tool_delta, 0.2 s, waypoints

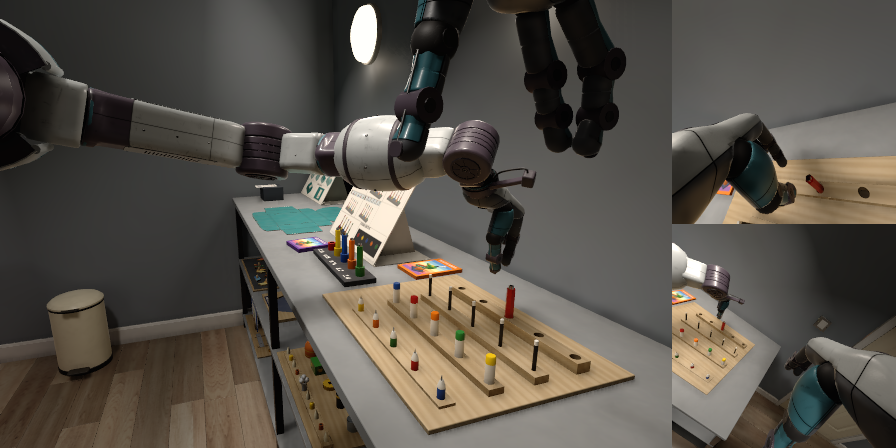R 115 10 313, 0 100 0, 93 0 37, 119, tips 21 -14 152, 30 130 154, 6 130 155. L 325 275 812, 1 100 1, -67 2 -75, 16, tips 22 -33 153, 23 -83 155, 9 -55 92. Base. Camera 415, 0 23 97, 100 2 0

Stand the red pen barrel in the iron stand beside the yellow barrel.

R500500499500500500500 L525505510500500500501t500499500i500501500m500499500 B500500500
